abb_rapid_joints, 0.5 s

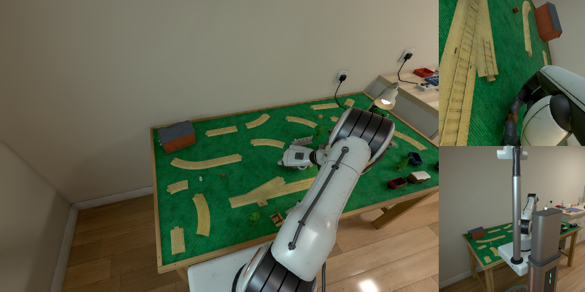R joints 53 55 91 -99 -56 23, 555 -404 748, 37 -25 -90, 55 83 0, 2, tips 24 48 154, 26 81 156, 9 62 93, -14 58 83, -30 58 75. Torso joints 551. Base. Head -16 47. Camera 18 132 1617, 66 -18 -73, -27 -96 0
MoveAbsJ [53.4,55.1,90.8,-98.5,-56.1,23.2], vmax, fine, tool0;
g_MoveTo 2.0;
Set_thumb [24.3,47.9,154.1];
Set_index [26.2,80.7,156.2];
Set_middle [9.2,61.8,93.1];
Set_ring [-13.6,58.1,83.2];
Set_little [-30.3,58.1,75.3];
Set_torso [550.6];
Set_base [0.0,0.0,0.0];
Set_head [-15.7,46.8];

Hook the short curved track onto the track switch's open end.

MoveAbsJ [50.1,54.3,91.8,-97.0,-54.0,23.3], vmax, fine, tool0;
g_MoveTo 0.0;
Set_thumb [24.8,53.0,152.0];
Set_index [27.0,75.6,154.0];
Set_middle [9.2,63.8,89.8];
Set_ring [-14.8,60.3,80.0];
Set_little [-30.3,59.3,72.4];
Set_base [0.1,0.0,0.0];
